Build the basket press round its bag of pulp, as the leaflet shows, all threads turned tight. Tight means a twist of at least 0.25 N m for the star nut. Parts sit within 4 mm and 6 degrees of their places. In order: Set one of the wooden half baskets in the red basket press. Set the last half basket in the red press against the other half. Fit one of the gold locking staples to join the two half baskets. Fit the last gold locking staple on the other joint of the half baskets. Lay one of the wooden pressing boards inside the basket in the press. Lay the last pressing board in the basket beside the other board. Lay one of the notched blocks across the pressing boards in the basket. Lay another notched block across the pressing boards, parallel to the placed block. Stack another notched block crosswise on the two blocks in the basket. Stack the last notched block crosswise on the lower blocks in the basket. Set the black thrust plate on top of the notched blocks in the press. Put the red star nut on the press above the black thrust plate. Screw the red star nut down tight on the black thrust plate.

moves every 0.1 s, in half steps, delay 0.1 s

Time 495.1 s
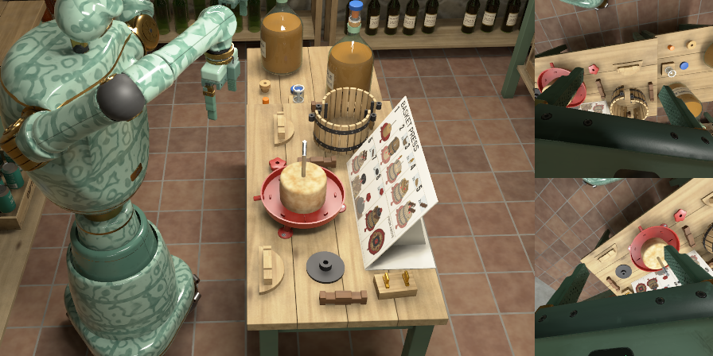C544 R470731554500600500536500593110e426683497 L474736653499600500536500593110e409670682

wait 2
L502500504497504500500
L506504508493508499500
L510508512491514497500
R499498501 L515510517487522496500
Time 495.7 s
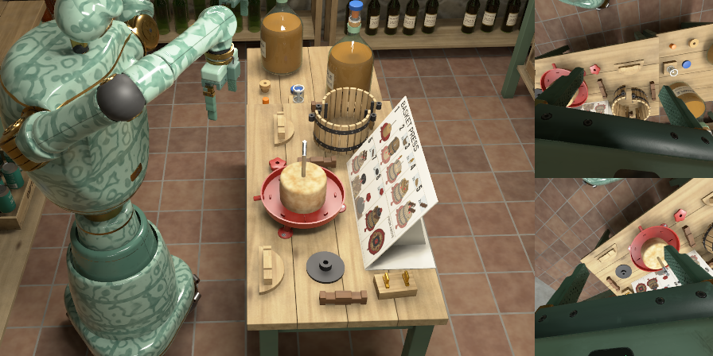C544 R470731554500600500536500593110e426683498 L475737653500600497539503592110e409672684

L520516519483528495500
L525524520481532493500
L530532517480540492500
L533540512479546491500
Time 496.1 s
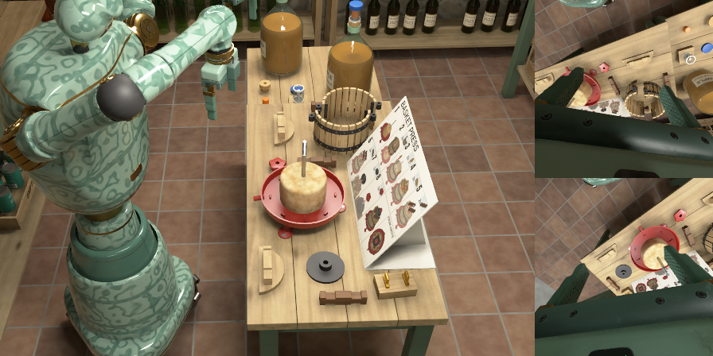C544 R470731554500600500536500593110e426683498 L479740657502599485557512582110e411684694

L538550503477552489500
L545558493478558485500e550598531
L547564479480564484500e563604521
L551566460480572481500e577604506
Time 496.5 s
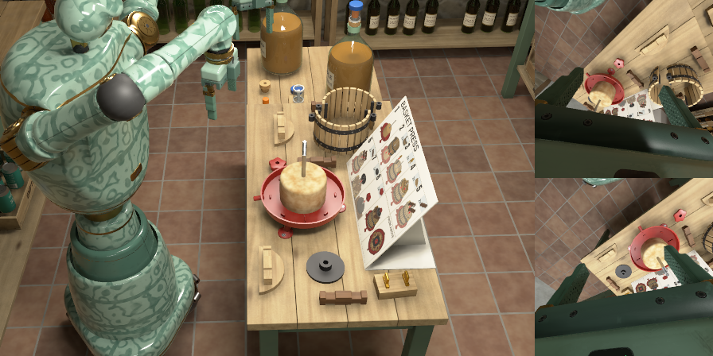C544 R470731554500600500536500593110e426683498 L488751658501594467584517551110e420703702

L555566442482578478500e586596490
L556564426485582475500
L555558409486586474500
R499500499 L554548397489588471500e602564442
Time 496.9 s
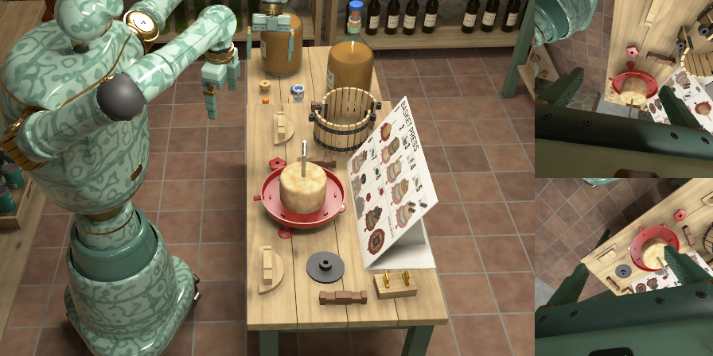C544 R470731554500600500536500593110e426683498 L500765647492589456600506493110e438724700

L550536388493590469500e601538428
L546522384498590468500e598516416
L540512381500592465500e591504410
L533502389505588466500e578494406
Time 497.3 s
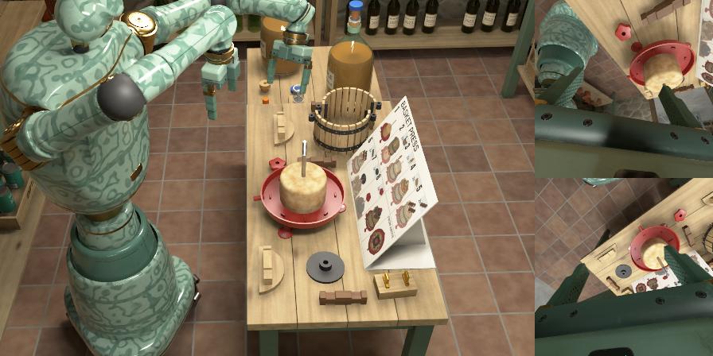C544 R470731554500600500536500593110e426683498 L511774623481590460571484431110e461734685

L529492393506584467500e569482403
L525484400510580469500e558472403
L521480413513574471500e544468410
L518474423515568473500e534464414
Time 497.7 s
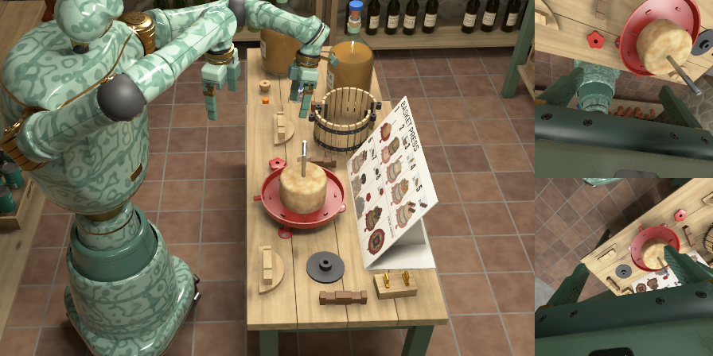C544 R470731554500600500536500593110e426683498 L518773600483596477510478403110e477731663

L515474437515558476500e522464430
L513474449514548480500e515466440
L510476457511538483500e510470452
L508478469510530487500e505478463
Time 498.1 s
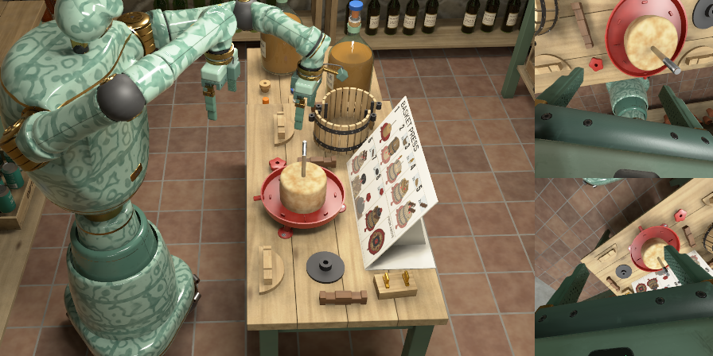C544 R470731554500600500536500593110e426683498 L522768585493600494463492408110e483723647

L505484480508520491500e503484470
L502492489504512496500e501490484
hold
hold
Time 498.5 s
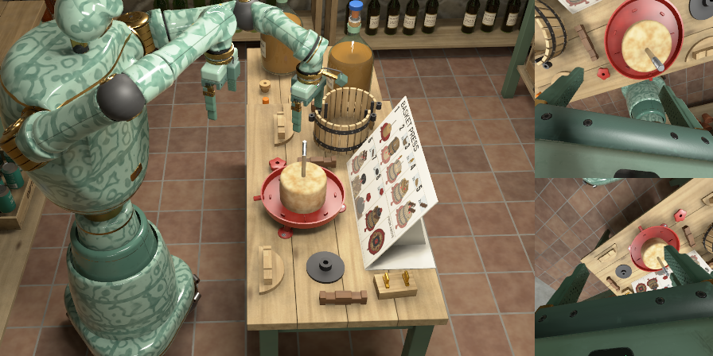C544 R470731554500600500536500593110e426683498 L524765580500600500447500415110e484719640

hold
L497498500
R498502496500504500500 L497502500
R499514483500522500500 L494520503500502500500
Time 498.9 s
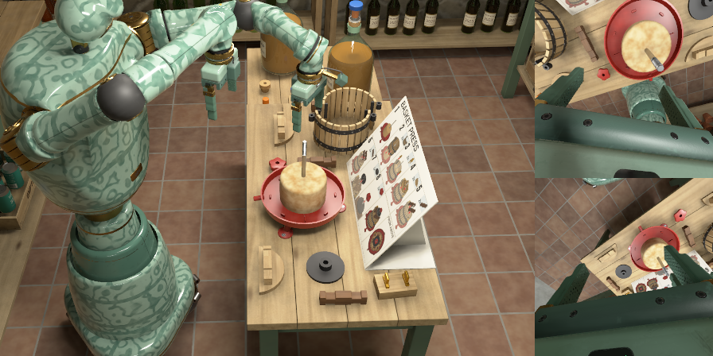C544 R470731554500600500536500593110e426683498 L524765580500600500447500415110e484719640

R502530466500546500500 L492536506
R503546448500570500500 L490536505500502500500
R502556436500586500500 L494532503501502499497
R504562429500596500500 L496534502
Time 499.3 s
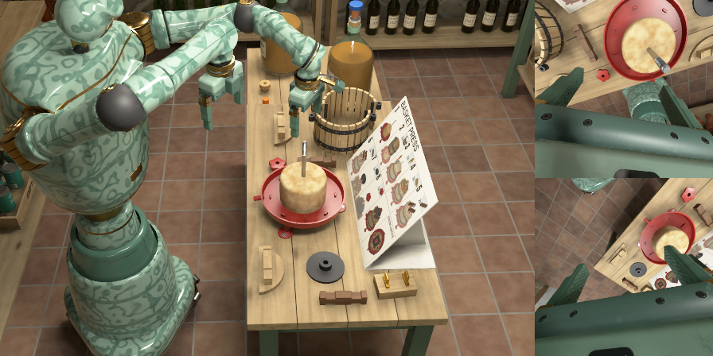C544 R471738547500600500564500577110e426686491 L522771581500600500446500416110e484723642

R504562429500598500500 L497536500500500500483
R504562429500598500500 L501540499
R504562429500596500500 L504540496499498499473
R504562429500596500500 L503534497
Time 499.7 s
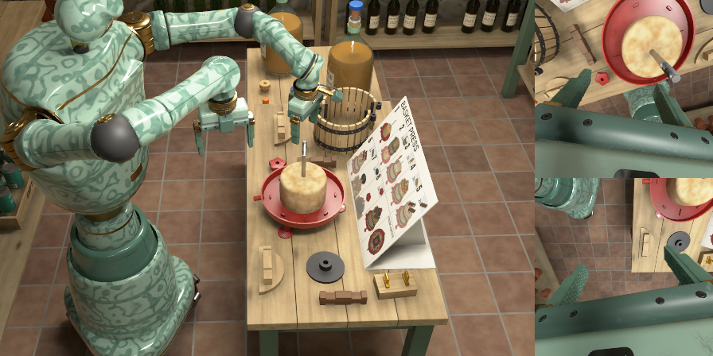C544 R472752531500600500599500514110e424694478 L522779581500600500446500416090e484727642

R504562429500596500496 L503530497500498500477
R502562431499596499500 L503534497500498500500
R504564429499598499488 L501534499500498500500
R505562431500596500500 L500520500
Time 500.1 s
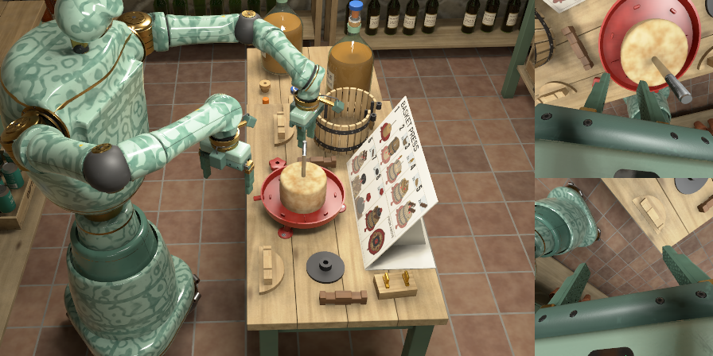C544 R473766515500600500583500444106e421704467 L523787580500600500447500415040e484732641

R504562429500596500486
R504562429500598500500
R504562429500596500487
R504562429500596500500
